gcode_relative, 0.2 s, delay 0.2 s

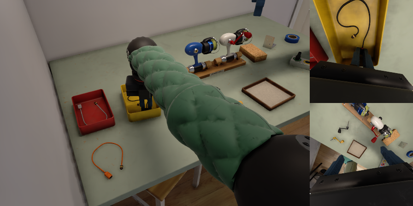R 604 -429 289, 0 0 -100, 0 -100 0, 110. L 898 -176 19, 0 0 -100, -97 -24 0, 11. Camera 710 375 555, 21 -72 -66, -97 -25 -3

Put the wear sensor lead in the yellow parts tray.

T1 G91 G1 X0.0 Y-0.1 Z0.0
T2 G91 G1 X0.0 Y-0.1 Z0.0 A0.0 B0.0 C0.0 S25.8
